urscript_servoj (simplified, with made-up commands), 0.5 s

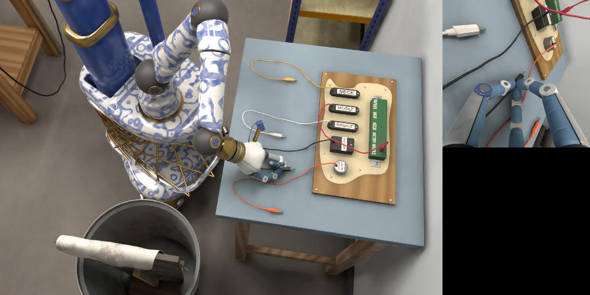R joints 131 -35 89 118 90 77 -49, 555 -23 17, 64 42 -64, 75 -53 39, 3, tips 0 -10 146, 8 5 145, -8 5 146. Torso joints 300. Base. Camera 707 -436 1163, -26 29 -92, 80 60 -3
servoj([2.2795, -0.6166, 1.5547, 2.0657, 1.5737, 1.3518, -0.8626])
rq_move(250)
set_thumb([0.000, -0.010, 0.146])
set_index([0.008, 0.005, 0.145])
set_middle([-0.008, 0.005, 0.146])
set_torso([0.300])
set_base([0.000, 0.000, 0.0000])

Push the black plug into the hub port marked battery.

servoj([2.2253, -0.6111, 1.4822, 2.0096, 1.5314, 1.3687, -0.8453])
rq_move(255)
set_thumb([0.000, -0.008, 0.145])
set_index([0.007, 0.004, 0.145])
set_middle([-0.005, 0.003, 0.145])
set_base([0.000, 0.000, -0.0004])
